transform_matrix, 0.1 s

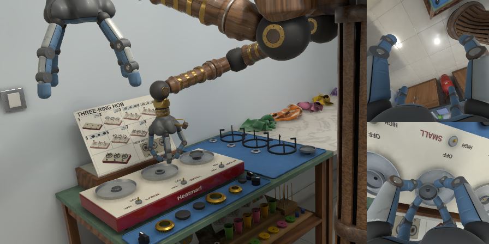R 666 -46 141, -2 0 -100, 78 63 -2, 48, tips 0 -34 178, 34 0 177, 0 33 178, -33 0 178. L 359 626 580, 0 0 -100, 0 -100 0, 195, tips 0 110 179, 110 0 179, 0 -110 179, -110 0 179. Base. Camera -171 1145 661, 51 -82 -25, -86 -51 -10
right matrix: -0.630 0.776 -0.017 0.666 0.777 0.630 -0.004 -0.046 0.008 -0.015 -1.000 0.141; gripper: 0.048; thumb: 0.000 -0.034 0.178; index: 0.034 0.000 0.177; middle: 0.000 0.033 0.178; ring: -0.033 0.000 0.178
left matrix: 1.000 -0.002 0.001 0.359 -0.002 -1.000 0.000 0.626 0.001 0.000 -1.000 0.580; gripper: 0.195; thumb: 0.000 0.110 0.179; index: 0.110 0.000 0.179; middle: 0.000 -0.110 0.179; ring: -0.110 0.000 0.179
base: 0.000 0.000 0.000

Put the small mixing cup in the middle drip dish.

right matrix: -0.631 0.776 -0.002 0.695 0.776 0.631 0.000 -0.023 0.001 -0.002 -1.000 0.131; gripper: 0.033; thumb: 0.000 -0.025 0.174; index: 0.020 0.000 0.172; middle: -0.001 0.020 0.172; ring: -0.020 0.000 0.171
left matrix: 1.000 -0.002 0.001 0.359 -0.002 -1.000 -0.001 0.626 0.001 0.001 -1.000 0.580
